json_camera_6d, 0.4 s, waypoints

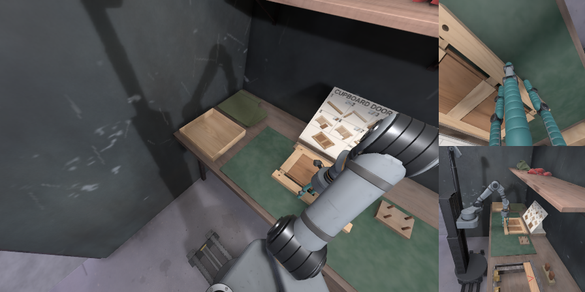R 401 235 735, -1 61 80, -70 56 -44, 60. Base. Camera 1589, 0 -60 -80
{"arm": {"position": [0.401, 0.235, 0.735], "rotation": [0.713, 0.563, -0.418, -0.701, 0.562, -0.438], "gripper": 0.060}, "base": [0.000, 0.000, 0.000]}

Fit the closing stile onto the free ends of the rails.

{"arm": {"position": [0.404, 0.235, 0.735], "rotation": [0.712, 0.563, -0.419, -0.702, 0.568, -0.429], "gripper": 0.075}, "base": [0.000, 0.000, 0.000]}
